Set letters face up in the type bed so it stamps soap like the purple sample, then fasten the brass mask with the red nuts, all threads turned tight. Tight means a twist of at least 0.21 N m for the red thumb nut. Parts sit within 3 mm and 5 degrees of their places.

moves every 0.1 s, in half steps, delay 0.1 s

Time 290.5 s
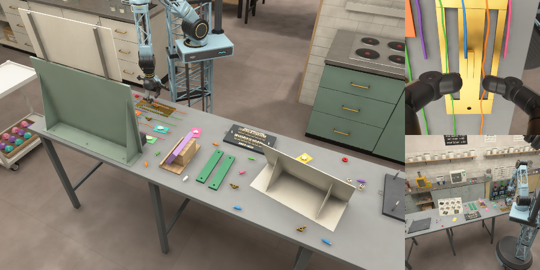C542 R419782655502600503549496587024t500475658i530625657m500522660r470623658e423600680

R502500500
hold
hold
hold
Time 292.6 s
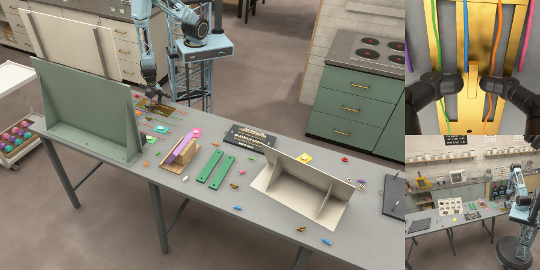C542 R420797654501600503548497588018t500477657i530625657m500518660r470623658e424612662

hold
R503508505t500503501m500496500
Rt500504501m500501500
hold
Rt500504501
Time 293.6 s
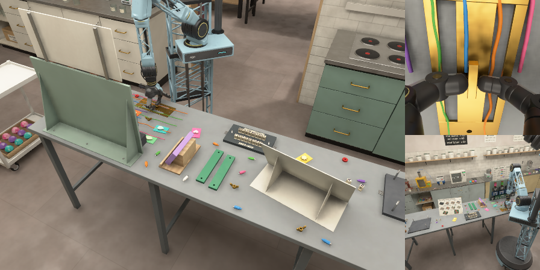C542 R420797654501600503548497588010t500482656i530625657m500516659r470623658e424612661

Rt500512494i500493506m500479487r500492506
Ri500492506m500481489r500493506
Rt500512495i500492506m500481489r500495504
Ri500492506r500497502
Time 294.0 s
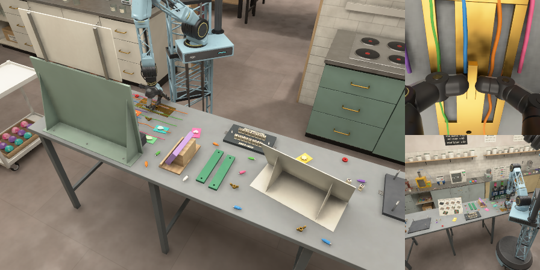C542 R420797654501600503548497588006t500483655i530616664m500513658r470612668e424612661

Ri500492505
Ri500508494m500480489r500505496
Ri500513490r500507495
Ri500513490r500507494
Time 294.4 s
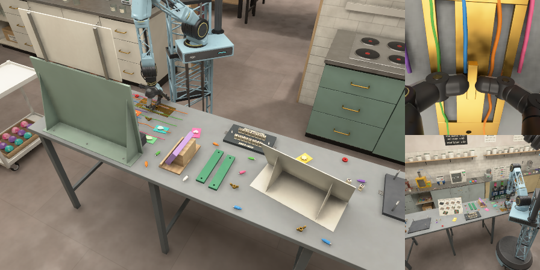C542 R420797654502600503548497588006t500483655i530614666m500513658r470612667e424612661

Ri500509492r500508493
Rr500507494
Rr500509492
hold
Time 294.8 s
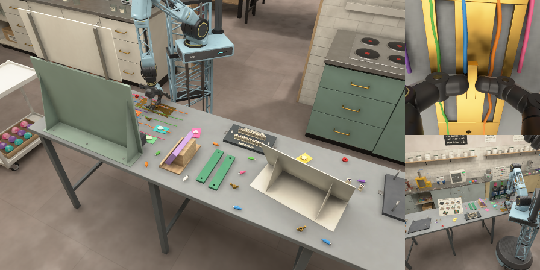C542 R420797654502600503548497588006t500483655i530625656m500513658r470621660e424612661

hold
hold
hold
R502492502
R502476502
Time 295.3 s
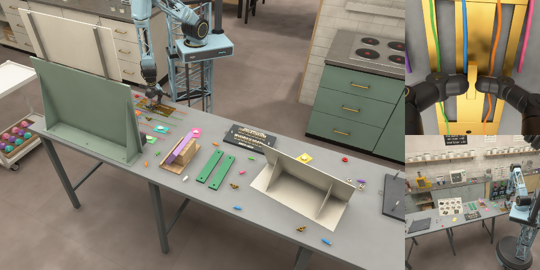C542 R420797654502600503548497588006t500483655i530626655m500513658r470626655e424612661

R502454500
R504432499
R518412492
R537408479
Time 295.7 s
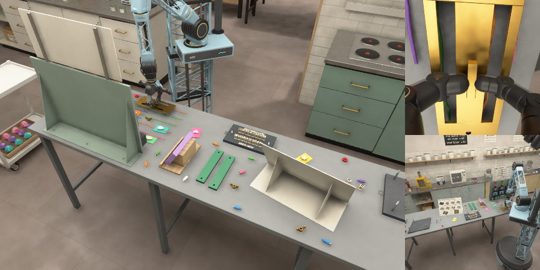C542 R421789654502600503548496588005t500484657i530626655m500513660r470626655e424605671

R562424466
R583446454
R595464447
R599478445
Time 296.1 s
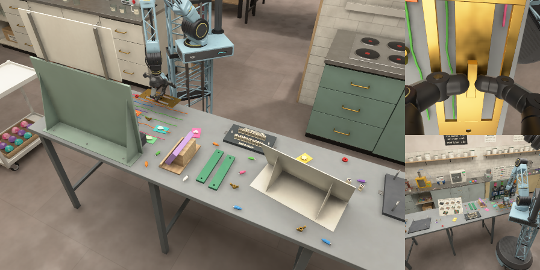C542 R433773648501600503548497588005t500484657i530626655m500513660r470626655e433594681

R599490445e563498454
R600494443e564504450
R600496443498498500500e559506455
R599494445e555508461
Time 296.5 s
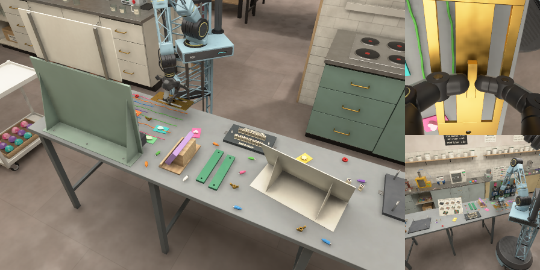C542 R454771636501600504548496588005t500484657i530626655m500513660r470626655e447593671

R599494447e553512462
R599494445500498498500e551514464
R599496445e553516464
R599494445e552516466
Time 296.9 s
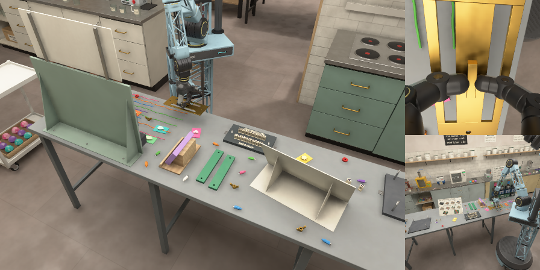C542 R476771624501600504547496588005t500484657i530626655m500513660r470626655e459594662

R601494448e552516466
R599494447e550520468
R599494445498498500500e551520470
R599494445
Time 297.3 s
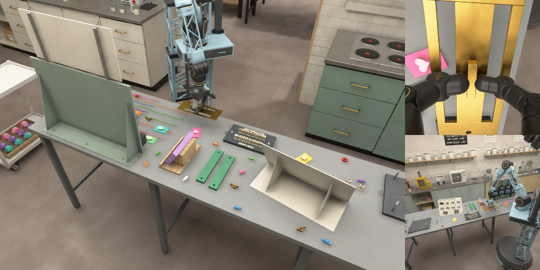C542 R498771612502600504547496588005t500484657i530626655m500513660r470626655e471598654

R599494445
R599494445
R599494445
R599494445
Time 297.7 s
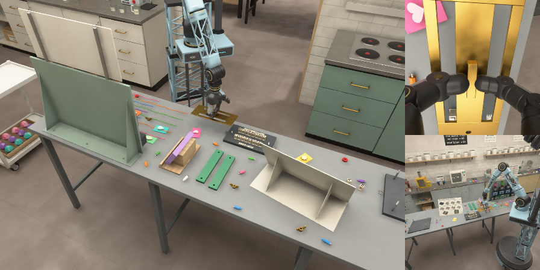C542 R519771600501600504546496589005t500484657i530626655m500513660r470626655e482603647

R599494445
R599494445498498500500
R599496445
R599500447
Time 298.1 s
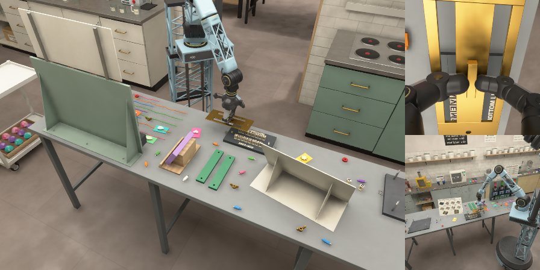C542 R541771588501600503545496589005t500484657i530626655m500513660r470626655e493611640

R594508450
R588516453
R567526463
R544534475
